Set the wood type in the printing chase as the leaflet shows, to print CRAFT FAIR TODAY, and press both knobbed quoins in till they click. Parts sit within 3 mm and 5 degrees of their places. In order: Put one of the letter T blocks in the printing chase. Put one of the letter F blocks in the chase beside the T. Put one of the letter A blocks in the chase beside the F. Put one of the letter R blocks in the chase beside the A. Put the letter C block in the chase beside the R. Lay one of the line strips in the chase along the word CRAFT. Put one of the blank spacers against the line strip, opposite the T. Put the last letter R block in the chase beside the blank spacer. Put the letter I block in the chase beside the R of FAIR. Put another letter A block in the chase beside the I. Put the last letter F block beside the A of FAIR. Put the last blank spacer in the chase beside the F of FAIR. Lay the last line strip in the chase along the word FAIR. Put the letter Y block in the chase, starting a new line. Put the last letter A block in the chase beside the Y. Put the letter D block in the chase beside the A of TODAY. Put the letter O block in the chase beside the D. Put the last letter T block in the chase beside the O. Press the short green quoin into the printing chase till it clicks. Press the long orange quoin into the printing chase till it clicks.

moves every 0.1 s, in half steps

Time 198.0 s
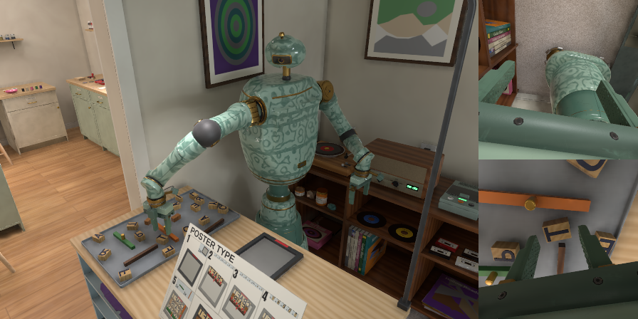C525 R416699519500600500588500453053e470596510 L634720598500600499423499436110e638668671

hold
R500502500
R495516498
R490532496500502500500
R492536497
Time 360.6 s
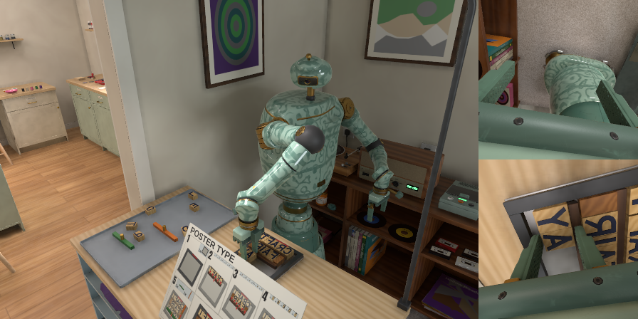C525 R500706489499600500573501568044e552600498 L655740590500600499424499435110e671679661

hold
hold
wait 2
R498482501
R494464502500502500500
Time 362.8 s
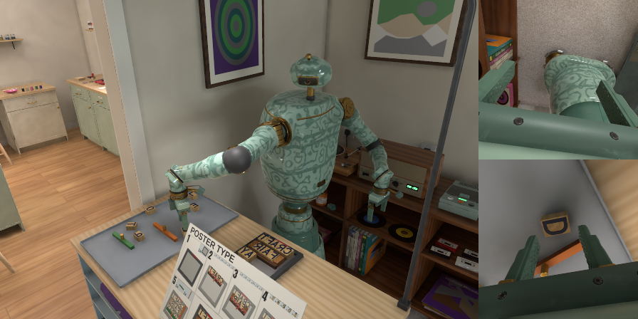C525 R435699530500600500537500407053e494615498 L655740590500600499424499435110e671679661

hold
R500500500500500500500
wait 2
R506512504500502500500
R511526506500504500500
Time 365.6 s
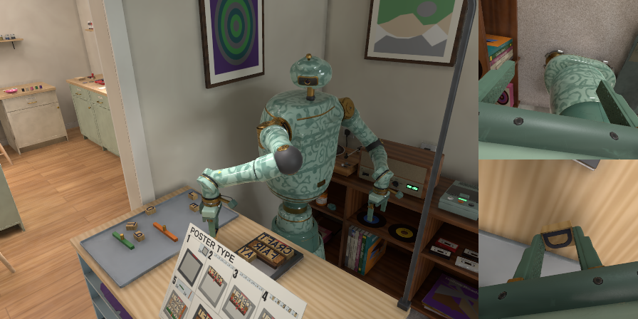C525 R471695507499600500477499403039e534614491 L655740590500600499424499435110e671679661

R607500428502552499500
R606500426500552500500
R604508427500552500500
R598514432499550498500
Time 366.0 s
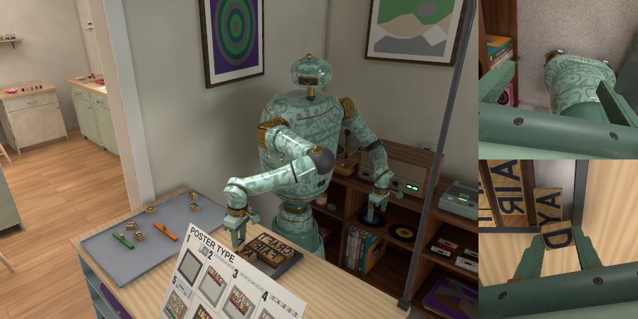C525 R494696491499600500441500419039e562619499 L655740590500600499424499435110e671679661

R579516445499540498500
R556514461497528499500
R530510478497516499500e518506512
R512504491
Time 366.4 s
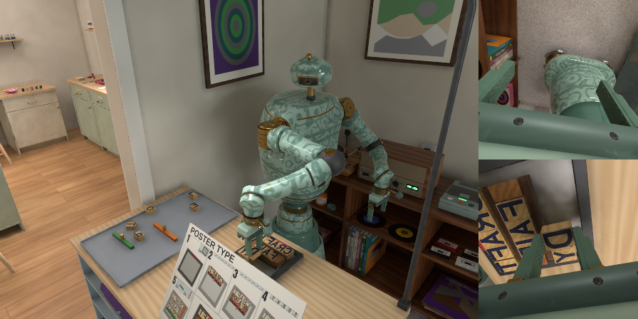C525 R505699483500600499427500431039e572624505 L655740590500600499424499436110e671679661

R503500497
R501500497500500500500
hold
R498498501
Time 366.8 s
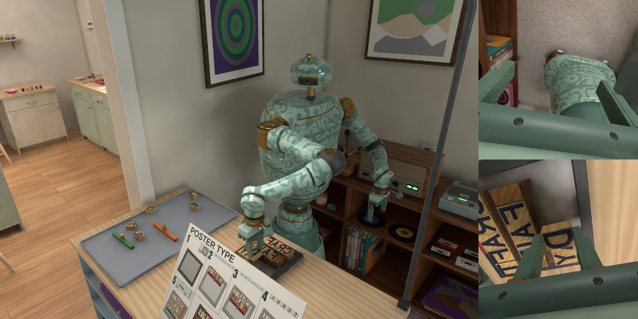C525 R505699483500600500427500431039e572624505 L655740590500600499424499435110e671679661

hold
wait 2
R499498503
hold
hold
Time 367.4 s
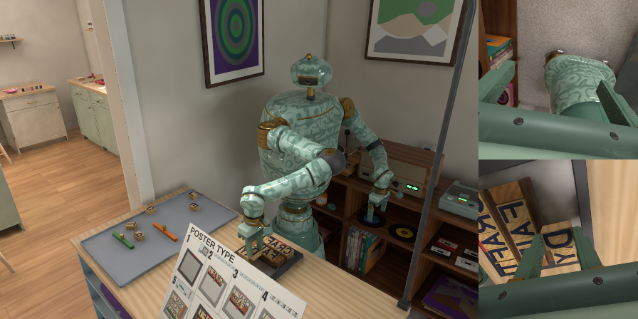C525 R505698483500600499427500431039e572624505 L655740590500600499424499435110e671679661

R500500500
hold
R501500497
R505502491
R505508491
R503516497
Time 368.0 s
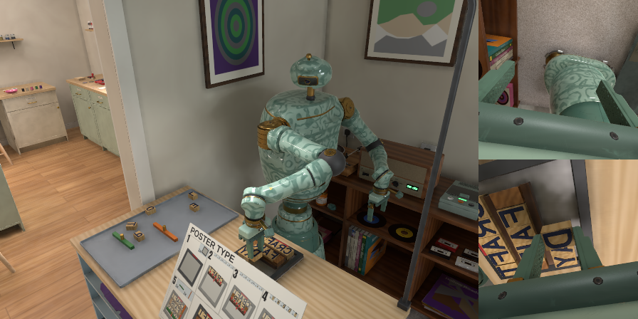C525 R506699482500600500427500431039e572625505 L655740590500600499424499435110e671679661

R500522500
R501526502
R500522504
R500514504
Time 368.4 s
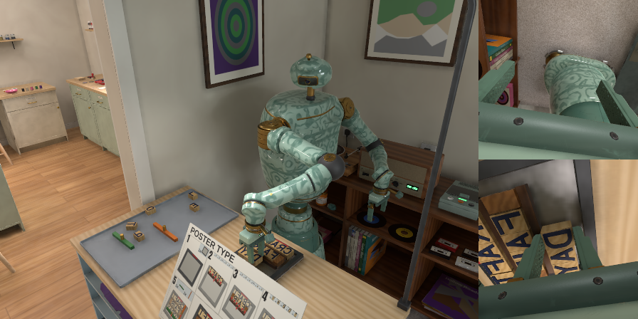C525 R506705482500600500427500431039e572629505 L655740590500600499424499435110e671679661

R499508503
R499504503
R500502500500500500510
R500502500500500500505
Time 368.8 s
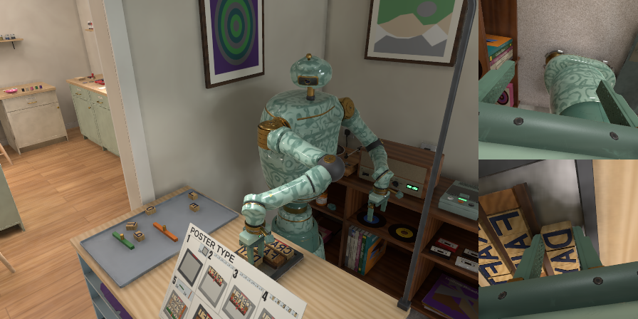C525 R506706482500600499427499431047e572630505 L655740590500600499424499435110e671679661

hold
hold
hold
hold
R498482501
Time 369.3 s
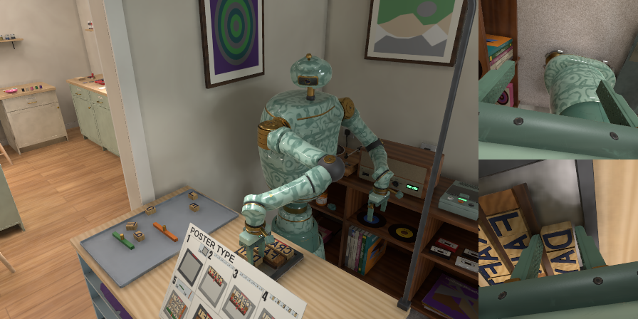C525 R506706482500600499427499431044e572630505 L655740590500600499424499435110e671679661

R497466503500502500500
R484464513500512500500
R467472526500526500509
R445484541502542499500
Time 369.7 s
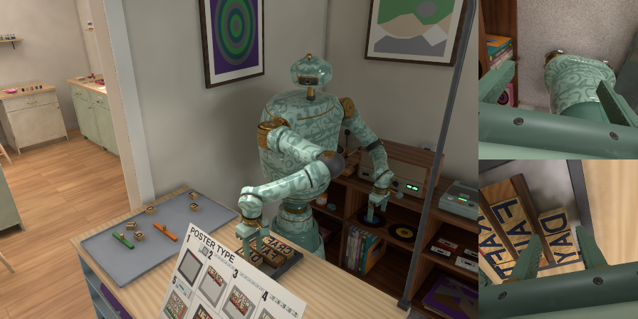C525 R502699485500600499421499439053e571626504 L655740590500600499424499435110e671679661

R431496553502556499500e446502467
R419500562500564500500
R417500567500568500500
R415500568500570500500
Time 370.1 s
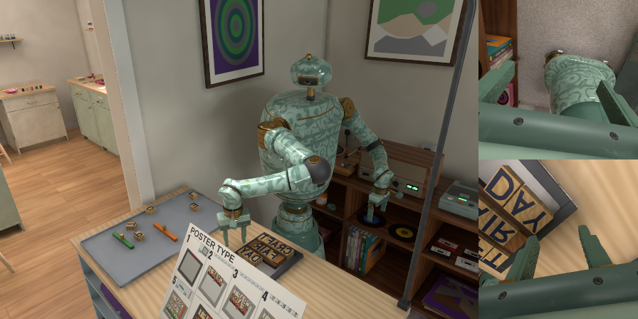C525 R485699498500600499402500482053e556627496 L655740590500600499424499435110e671679661

R414500566500568500500
R415500568503566501500
R422500563503564501500e406512485
R437500548500552500500
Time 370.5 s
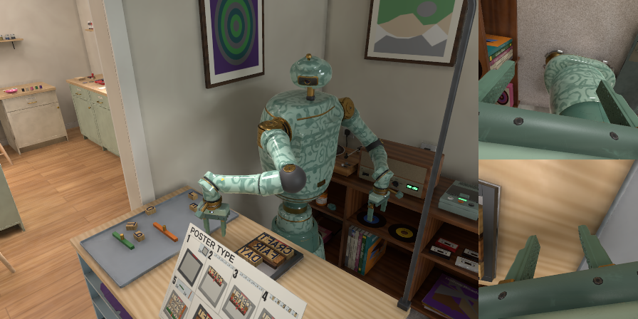C525 R467699513500600500406500533053e535631491 L655739590500600499424499435110e671679661

R456498535500536500500
R476498520501520502500
R488500509501508502500
hold
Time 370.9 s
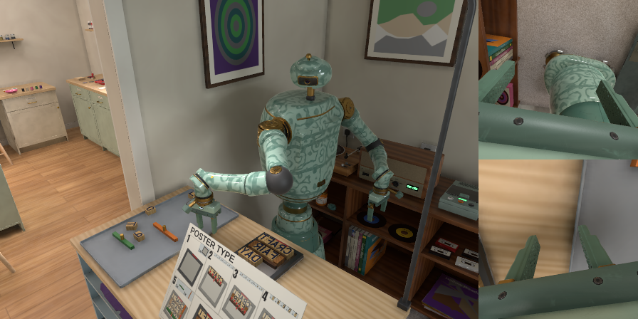C525 R460699518500600500413500550053e527632491 L655740590500600499424499435110e671679661

hold
hold
hold
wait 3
B496500500
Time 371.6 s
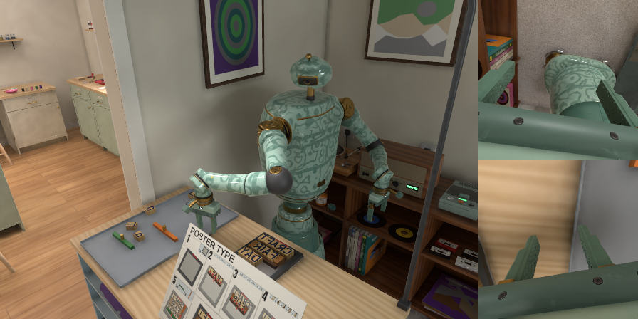C525 R460699518500600500413500549053e527632491 L655740590500600499424499435110e671679661

B485499500
B470498500
B457497500
B449497500
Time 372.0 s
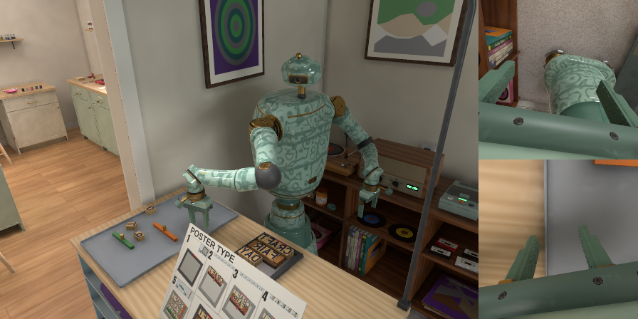C525 R450699529500600500413500549053e518632500 L644739601500600499424499435110e662679670

B447497500
B451497500
R502500499 B462498500
B476498500
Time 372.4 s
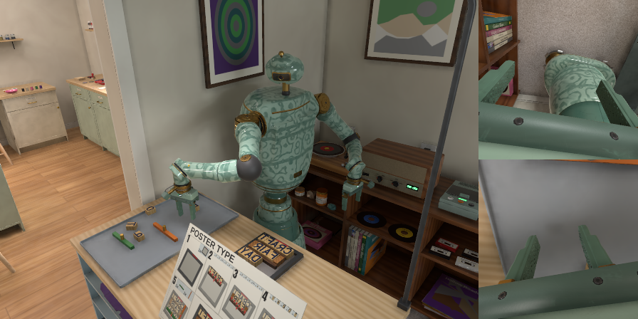C525 R436699543500600499413500549053e504632514 L631739615500600499424499436110e648679685

B490499500
hold
hold
hold
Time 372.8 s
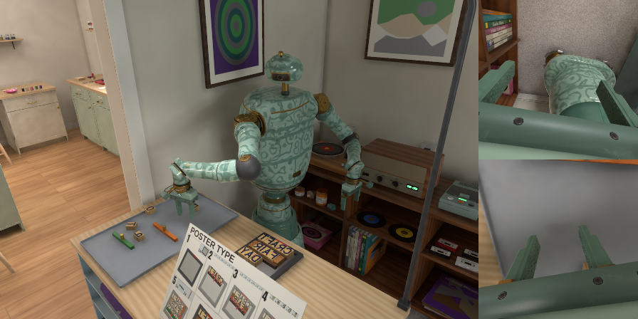C525 R436699543500600500413500549053e503632516 L630740615500600499424499435110e646679686

hold
hold
hold
hold
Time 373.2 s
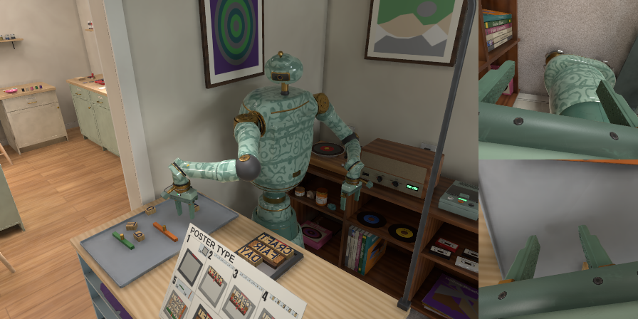C525 R436699543500600500413500549053e503632516 L630740615500600499424499435110e646679686

hold
R485498510500518500500
R468498521500540500500
R450498531500560500500
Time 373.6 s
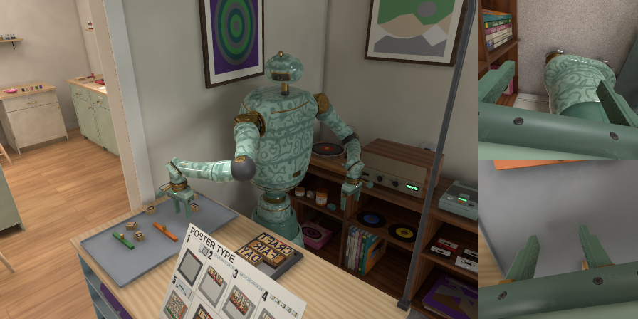C525 R431699546500600500425500566053e498633516 L630740615500600499424499436110e646679686

R437500537502576499500
R434500541502584499500
R434500541501582502500
R433500542501582502500
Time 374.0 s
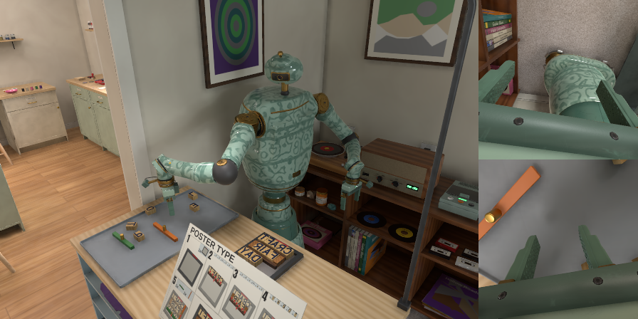C525 R417699555501600500478500598053e482637520 L630739615500600499424499435110e646679686

R433500542501584502500
R433500542501584502500
R433500542501582502500
R436500540501580502500
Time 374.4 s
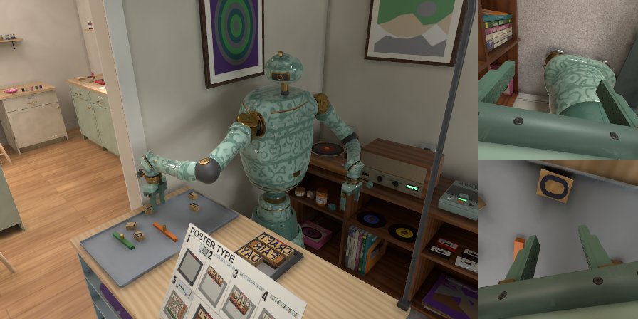C525 R402699564501600500540500591053e466639526 L630739615500600499424499436110e646679686

R440502539501576502500
R450502530501560502500
R466500522501542502500
R481500512501526502500
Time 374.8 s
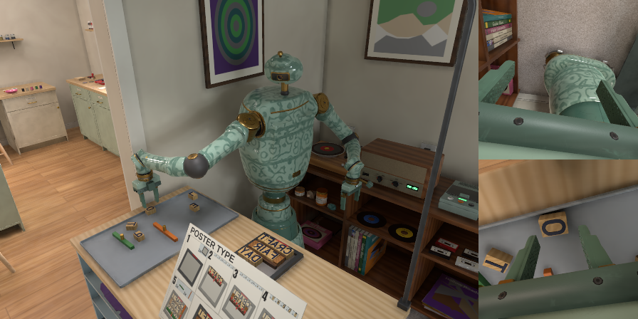C525 R392699570501600500574500567053e455637533 L630739615500600499424499435110e646679686

R491500506501510502500
hold
R500500500500500500500
R500500500
hold
R500502500
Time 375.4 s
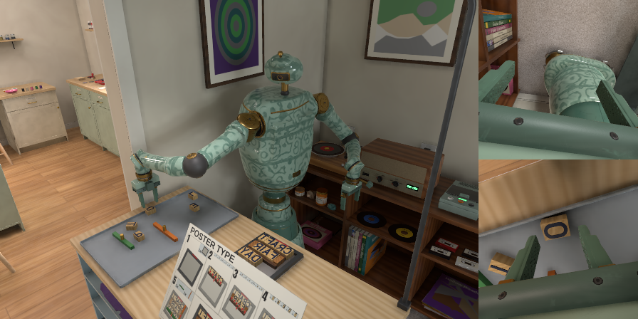C525 R392699571500600500576500565053e454637534 L630739615500600499424499436110e646679686

R497510497500502500500
R496520495
R497528497
R499528498
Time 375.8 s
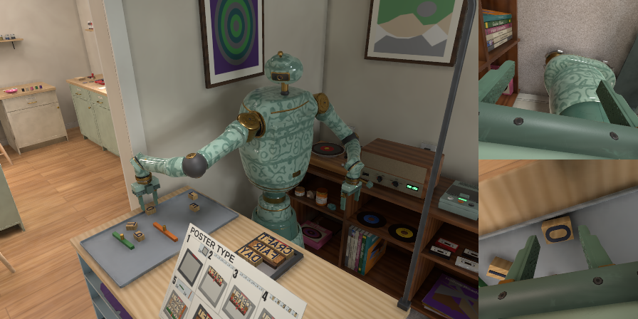C525 R391703570501600500576500564053e453637535 L630739615500600499424499436110e646679686

R500518500
hold
R500500500
R500500500501500502477
